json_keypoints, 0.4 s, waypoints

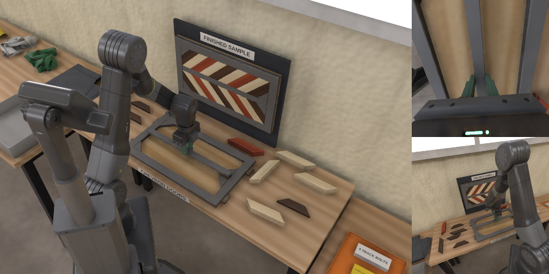R 322 -310 43, 0 0 -100, 65 -76 0, 23. Base. Camera -690 -170 1124, 70 -15 -70, -21 -98 -1
{"arm": {"points": [322.1, -309.9, 163.4, 308.5, -293.7, 43.3, 336.0, -326.1, 43.4]}, "base": [0.0, 0.0, 0.000]}

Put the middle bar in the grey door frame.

{"arm": {"points": [322.1, -309.9, 155.4, 312.0, -297.8, 35.3, 332.5, -322.0, 35.4]}, "base": [-0.3, 0.5, 0.000]}
